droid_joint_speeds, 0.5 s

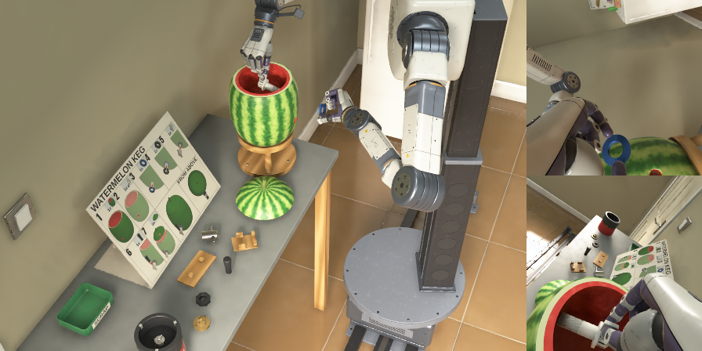R joints 59 31 -60 109 71 -69 4, 489 6 336, -5 9 -99, 43 90 6, 0, tips 15 38 124, 16 53 125, 6 45 63, -10 43 55, -22 42 50. L joints 5 61 -64 137 -28 -10 -10, 319 50 242, 82 -38 -42, 36 92 -14, 19, tips 17 -22 107, 17 -70 108, 6 -44 67, -10 -41 60, -21 -40 54. Torso joints 920. Base. Camera 323 1679 1593, 8 -71 -70, -100 -6 -5

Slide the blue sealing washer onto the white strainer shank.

[-0.17, -0.06, -0.08, -0.26, 0.08, 0.11, -0.24, 1.00, 0.000, 0.000, 0.000, 0.000, 0.000, 0.000, 0.000, 0.000, 0.000, 0.000, 0.000, 0.000, 0.000, 0.000, 0.000, 0.00, 0.00, 0.00, 0.00, 0.00, 0.00, 0.00, 0.95, 0.000, 0.000, 0.000, 0.000, 0.000, 0.000, 0.000, 0.000, 0.000, 0.000, 0.000, 0.000, 0.000, 0.000, 0.000, 0.000, 0.000, 0.000, 0.000]
